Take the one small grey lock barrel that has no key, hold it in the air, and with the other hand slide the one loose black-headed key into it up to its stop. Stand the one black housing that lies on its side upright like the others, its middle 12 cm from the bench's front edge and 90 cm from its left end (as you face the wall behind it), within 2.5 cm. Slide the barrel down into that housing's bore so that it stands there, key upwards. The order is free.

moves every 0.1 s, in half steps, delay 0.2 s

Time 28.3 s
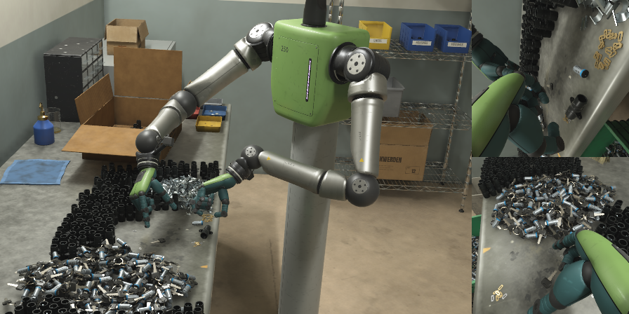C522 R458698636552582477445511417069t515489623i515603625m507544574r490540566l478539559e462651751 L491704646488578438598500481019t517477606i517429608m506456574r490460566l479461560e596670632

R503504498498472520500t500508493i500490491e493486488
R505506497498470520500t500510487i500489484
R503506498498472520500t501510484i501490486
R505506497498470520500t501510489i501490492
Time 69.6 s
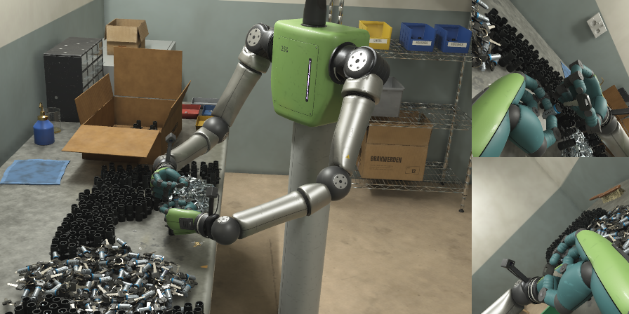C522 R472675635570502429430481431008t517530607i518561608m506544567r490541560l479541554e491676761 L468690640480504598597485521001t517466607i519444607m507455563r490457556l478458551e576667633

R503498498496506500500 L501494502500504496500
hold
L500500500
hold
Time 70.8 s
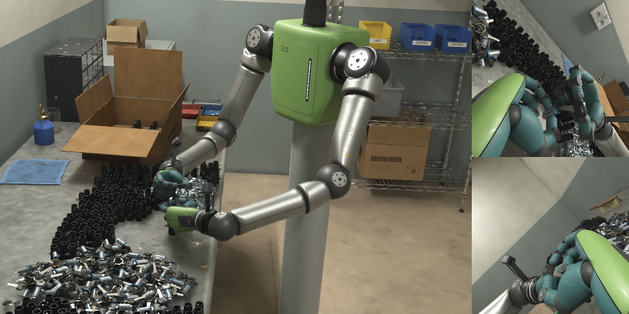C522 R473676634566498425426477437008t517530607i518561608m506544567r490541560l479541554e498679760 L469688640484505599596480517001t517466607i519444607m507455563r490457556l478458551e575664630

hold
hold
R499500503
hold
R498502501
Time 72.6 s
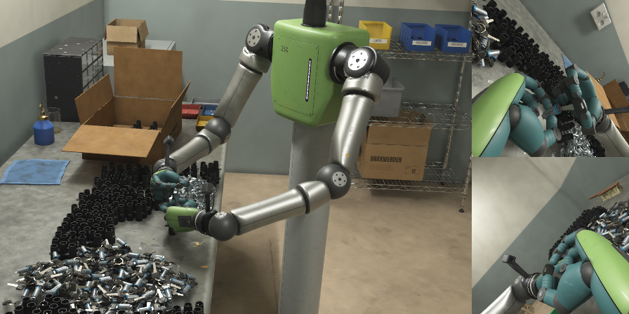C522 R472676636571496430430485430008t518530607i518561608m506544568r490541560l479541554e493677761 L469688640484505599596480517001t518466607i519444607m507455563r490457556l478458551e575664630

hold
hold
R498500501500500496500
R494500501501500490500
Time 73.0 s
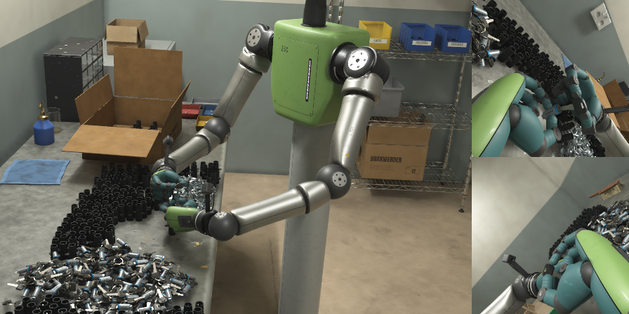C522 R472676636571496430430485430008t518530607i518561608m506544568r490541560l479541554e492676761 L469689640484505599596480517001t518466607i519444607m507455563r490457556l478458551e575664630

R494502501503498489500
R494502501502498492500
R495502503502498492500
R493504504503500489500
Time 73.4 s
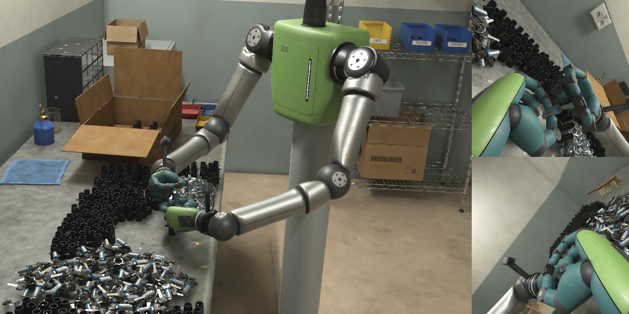C522 R471676636572492431430491429008t518530607i518561608m506544568r490541560l479541554e491676761 L469689640484505599596480517001t518466607i519444607m507455563r490457556l478458551e575664630

R494506501504500491500
R497506499506500494500
hold
Lt502495498
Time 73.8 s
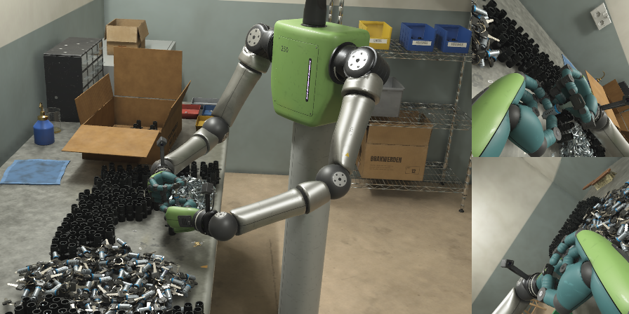C522 R469677636571489431430497429008t518530607i518561608m506544568r490541560l479541554e491676761 L469688640484505599596480517001t518466607i519444607m507455563r490457556l478458551e575664630

R500500500
hold
Ri500498499
Rt500501500i500499500
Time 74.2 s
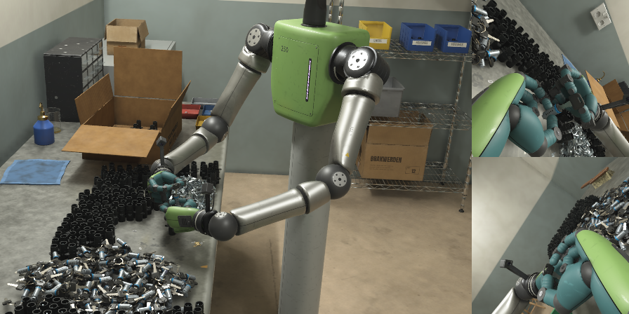C522 R469677636571490431430498429008t518530607i518561608m506544568r490541560l479541554e490675762 L469689640484505599596480517001t518466607i519444607m507455563r490457556l478458551e575664630

Rt500499500i500501500
Rt500498500
Rt500497500i500502500
Rt500497500i500503500
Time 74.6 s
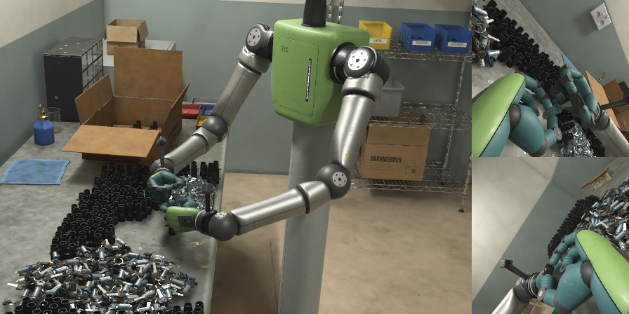C522 R469677636571490431430498429008t518529607i518562608m506544568r490541560l479541554e490675762 L469689640484505599596480517001t519466607i519444607m507455563r490457556l478458551e575664630

Rt499494501i499507500m500500501r500500501l500500501
Rt499496500i499507500m500500504r500500502l500499502
Rm500500505l500498503
Rr500500502l501499503
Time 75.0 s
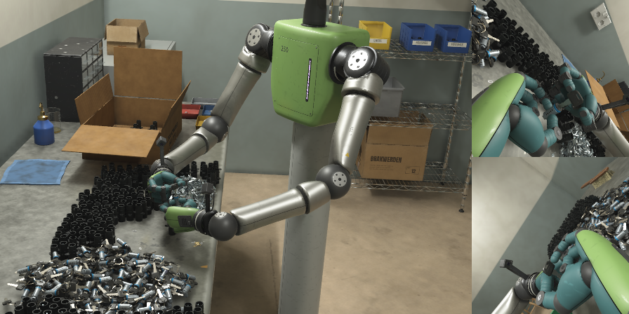C522 R469677636571490431430498429017t518524607i517567608m506544569r490541561l478540555e490675762 L469688640484505599596480517001t519466607i519444607m507455563r490457556l478458551e575664630

Rm500500502r500500502
Rr500500502l500500502
Rm500500501r500500502
Rl500500501
Rr500499501
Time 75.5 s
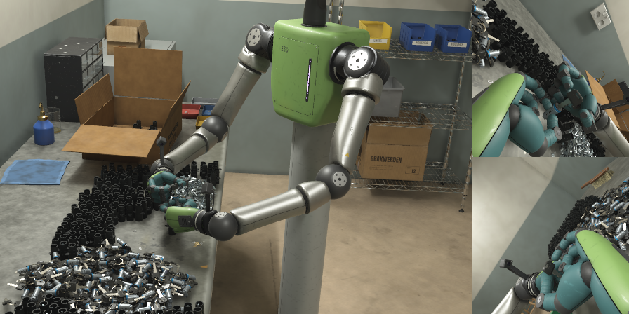C522 R469677636571490431430498429019t517523607i517570608m506544574r490541565l478539559e490675762 L469688640484505599596480517001t519466607i519444607m507455563r490457556l478458551e575664630

R498500501t499498500i499502500
R496500500r500499501
R493498500500498500500i500502500
R494496497505494504500
R499494494510488513500
R502488492516480523500
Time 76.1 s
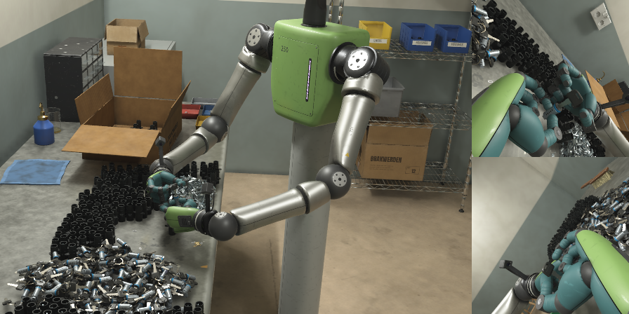C522 R469677636572490431430498428022t516521607i517572608m506544574r490540566l478539560e489675761 L469688640484505599596480517001t519466607i519444607m507455563r490457556l478458551e575664630

R503486489523472533500
R503486489525470539500e415432484
R500488493523470540500e425430478
R500488496520468544500
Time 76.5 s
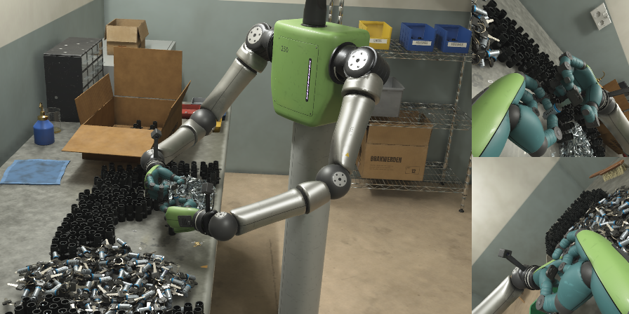C522 R469676635581510442442497418022t516521607i517573608m506544574r490540566l478539560e477667760 L469688640484505599596480517001t519466607i519444607m507455563r490457556l478458551e575664630

R500490496519468545500
R501490497514468545500
R501490497513468546500
R501492497510468545500
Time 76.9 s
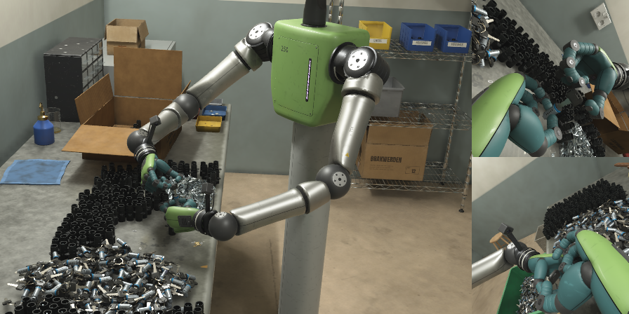C522 R469675635583544466464496407022t516521607i517573608m506544574r490540566l478539560e463653754 L469689640484505599596480517001t519466607i519444607m507455563r490457556l478458551e575664630

R501494497505468545500
R502496499504470546500
R502498499501470546500
R503500498499468547500
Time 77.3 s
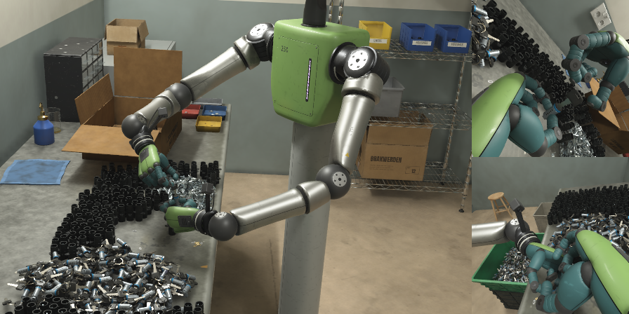C522 R469674635568572489489495401022t516521607i517573608m506544574r490540566l478539560e458642746 L469689640484505599596480517001t519466607i519444607m507455563r490457556l478458551e575664630

R504502500496470546500t500503500i500497500e488468484
R503502501491470544500t501505500i501495500e489472493
R501504502488468544500i501495500
R504506500487470542500
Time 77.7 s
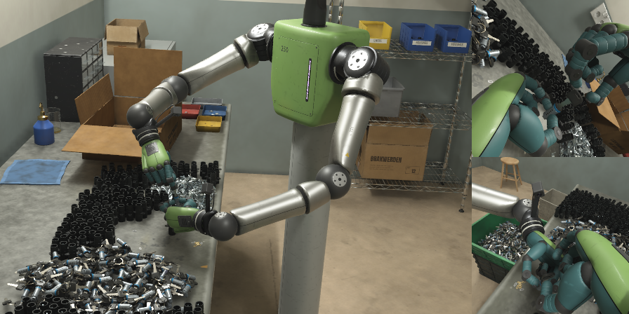C522 R468675636540591501514495401021t516522607i517572608m506544574r490540566l478539560e455635742 L469689640484505599596480517001t519466607i519444607m507455563r490457556l478458551e575664630

R504508500485470541500t500502500i500498500
R504510502482470540500t500499500
R504510502479470540500t500500499i500497499m500500499r500500499l500500499
R504510502477470536500t500501500i500500499m500500501r500501500l501500500
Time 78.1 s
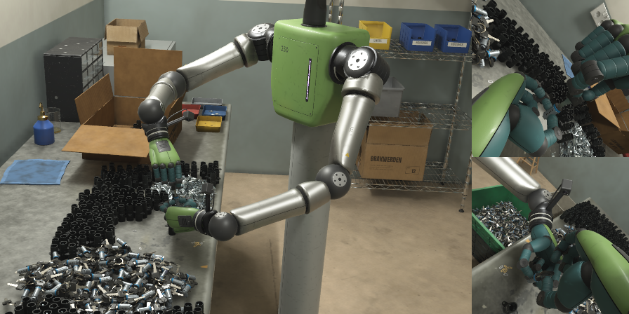C522 R468677636509600498539494408014t517526607i518567608m506544574r490540566l478539560e454632742 L469688640484505599596480517001t519466607i519444607m507455563r490457556l478458551e575664630

R504512502478472534500i500501500m500500501r500501500
R504510502482478524500t500501500r500500501
R503506501487486514500
R501504502492492507500 Lt499495498
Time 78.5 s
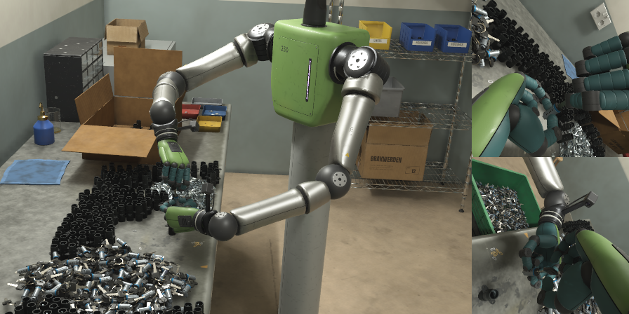C522 R467679635483596480560494420013t517527607i518566607m506544575r490541566l479539559e453633746 L469688640484505599596480517001t519466607i519444607m507455563r490457556l478458551e575664630

hold
R500500500500500500500
hold
R500498500t500502500i500498500
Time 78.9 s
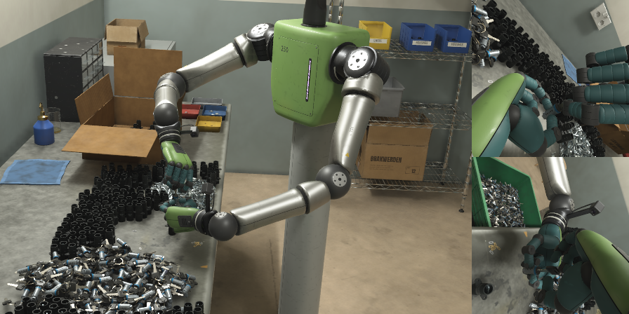C522 R468680635478593472566494425013t517528606i518567608m506544575r490540567l479539560e453635748 L469688640484505599596480517001t518466607i519444607m507455563r490457556l478458551e575664630

R500496500t500502499i500498499m500500499r500500499
R500494500t500501500i500498500
Rt500502499i500498499
Rt501505498i501495498m500500497r500500497l500500498
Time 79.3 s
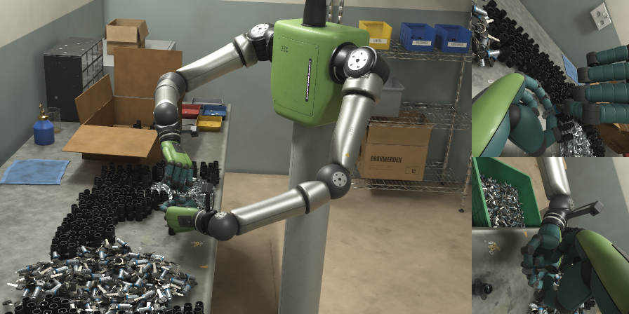C522 R468679635478594473566494425011t517529606i518566607m506544575r490540566l479539560e453634748 L469689640484505599596480517001t517466607i519444608m507455563r490457556l478458551e575664630

Rt501500500i500499500m500500501r499500500l499500500
Rt500502500i500498500m500500499r500500499l500500499
Rt500502502i500497502m500500502r500500502l500500501
hold
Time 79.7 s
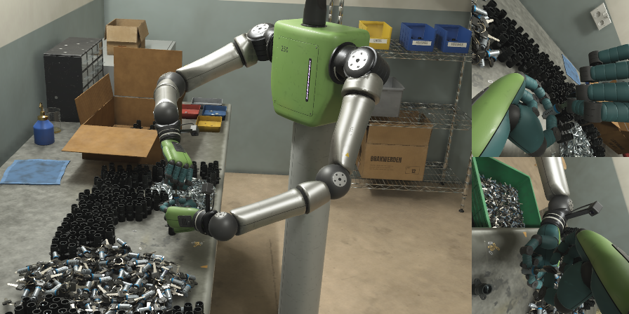C522 R468679635478594473566494425007t518531605i518563607m506543573r490540565l478539559e453634748 L469688640484505599596480517001t517466607i519444608m507455563r490457556l478458551e575664630

Rt500503501i501496501r500500501
Rt500503500i501495500
Rt500503500i501494500
Ri500495500
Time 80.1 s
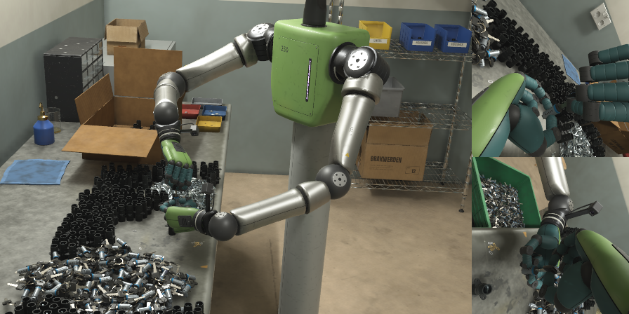C522 R468679635478594473566494425001t518535607i519559608m506543574r490540566l478539559e453634748 L469688640484505599596480517001t517466607i519444608m507455563r490457556l478458551e575664630

Rt500502499i500495499
Rt500499499i500499499
Rt500502497i501496497m500500499r500500499l501500499 Lt502495498
Rt500506496i501494496m500500497r500500497l501500497
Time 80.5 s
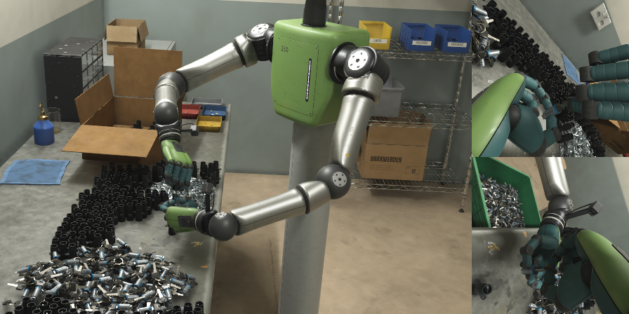C522 R468679635478594473566494425000t518536607i519553609m506543574r490540566l478539559e453634748 L469689640484505599596480517001t517466607i519444608m507455563r490457556l478458551e575664630

Rt501508496i502493496
Rt501507497m500500497r500500497l501500497
Rt501508497i501492496m500500497r500500497
Rm500500497r500500497l501501498
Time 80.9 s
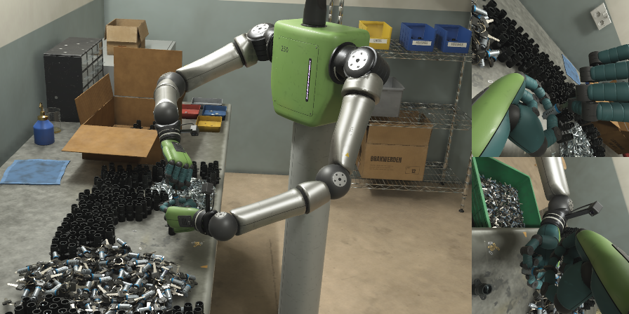C522 R468679635478594473566494425000t518537605i521552607m507543572r490540563l479539557e453634748 L469688640484505599596480517001t518466607i519444608m507455563r490457556l478458551e575664630

Rm500500497r500500497l500500498
Lt500494497
R497500499501500497500i500491495m500500497r500501497l500500498 Lt501491495i501507496l501500501
R497500499500502493500
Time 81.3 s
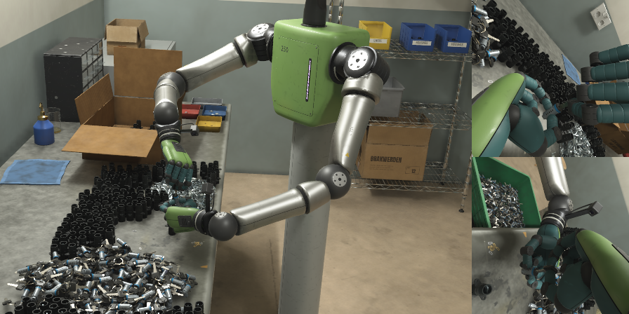C522 R468679635478594473566494425000t518537606i521552608m507544568r490540560l479539554e453634748 L469689640484505599596480517001t519466607i519444608m507455563r490457556l478458551e575664630

R497502499502504487500m500500497 Lt501490495i501508495
R495502499502504483500i500492494m500501498r500501499l500501499
R495504499503502485500
R497506499501502490500
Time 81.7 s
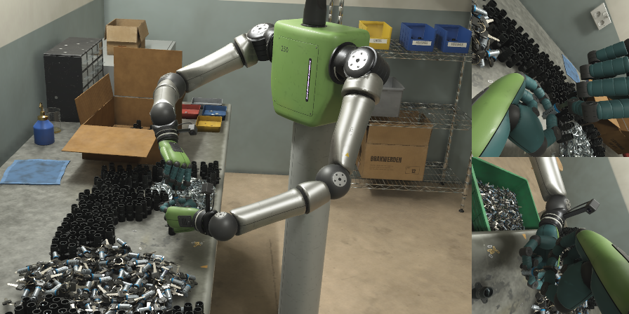C522 R467679635484595474564490424000t518537606i521552608m507544564r490541557l479540552e453635748 L469689640484505599596480517000t518465606i519444607m507455563r490457556l478458551e575664630

R500506500t502509495m500501499r499501499l500501499e500498500
R501506502501500497500
hold
hold
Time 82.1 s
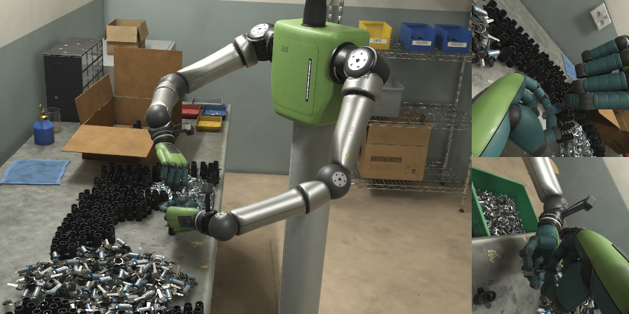C522 R467680635490596475562486423000t518537606i519552608m507545563r490542557l478541551e454636748 L469689640484505599596480517000t518465606i519444607m507455563r490457556l478458551e575664630

hold
hold
R500504500
R500506500
R502508499
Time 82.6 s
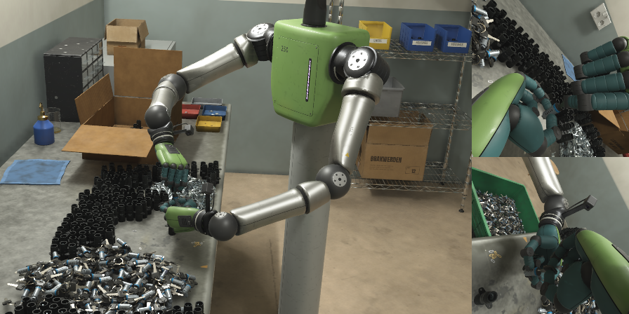C522 R467680635491596475562486423000t518537606i519552608m507545563r490542556l478541551e454636748 L469688640484505599596480517000t518465606i519444607m507455563r490457556l478458551e575664630

R502510499
R503512501
R503512501
R501512502 Lt502491496i502509495l500500499
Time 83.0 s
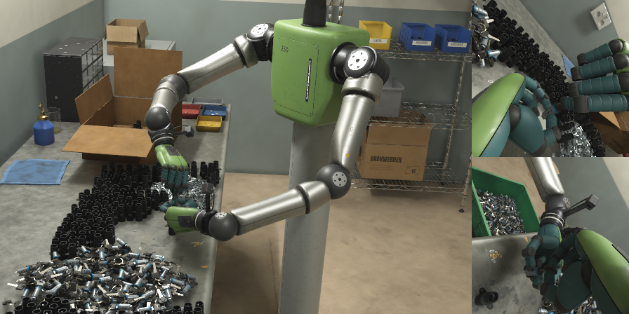C522 R467682635491596475563486423000t518537606i519552608m507545563r490542556l478541551e454636748 L469689640484505599596479517000t518465606i519444607m507455563r490457556l478458551e575664630

R501512502
hold
R500506500
Rt501508496r500501499l500501500
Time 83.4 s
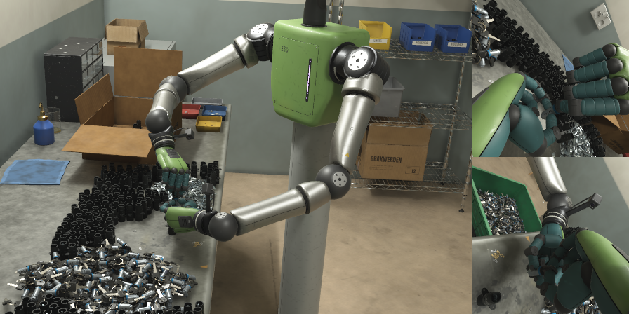C522 R468684635491596475563486423000t518537606i519552608m507545563r490542556l478541551e455637748 L469689640484505599596479517000t518465606i519444607m507455563r490457556l478458551e575664631

hold
hold
hold
R501504502
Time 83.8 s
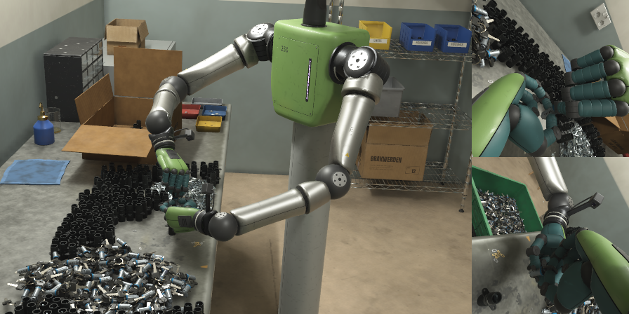C522 R468684635491596475563486423000t518537606i519552608m507545563r490543556l478542551e455638748 L469689640484505599596480517000t518465606i519444607m507455563r490457556l478458550e575664630

R501506502
hold
R500504500
hold
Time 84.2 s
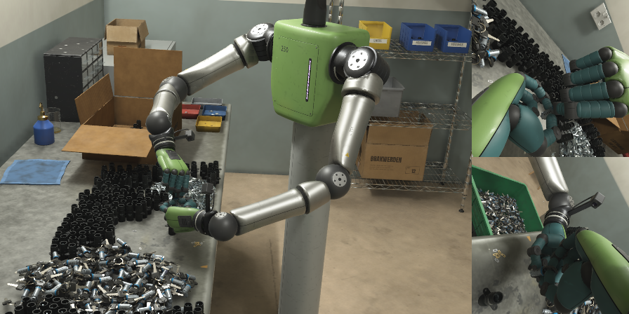C522 R468685635491596475563486423000t518537606i519552608m507545563r490543556l478542551e455638748 L469689640484505599596480517000t518465606i519444607m507455563r490457556l478458550e575664630

hold
R500500500 Lt500496498i500505497
R500498500 Lt499500500i500501500
Lt500501500i500499500
R498498501 L501500497t500501500i500498500
L501500490t500502499i500498499
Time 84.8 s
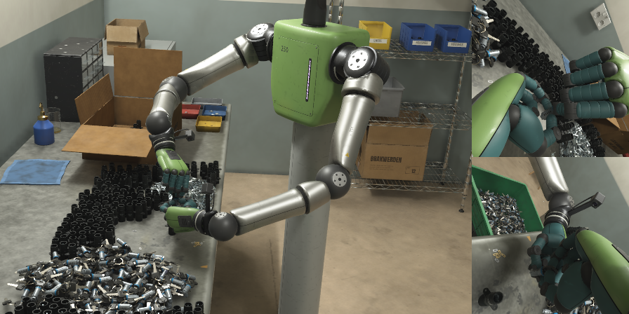C522 R468685635491596475563486423000t518537606i519552608m507545563r490543556l478542551e455638748 L469688640484505599596480517001t518466606i519443608m507455563r490457556l478458550e575664630

L504498479t500503500i500498500
R499502503499500503500 L510494462t500508501i499491500m500501504r500502503l500502503
R496506509499500505500 L518486448t500506500i499492500m500502507r500501503l500501503
R493512520498500508500 L528474445t500503500m500502507r500502507l501502506
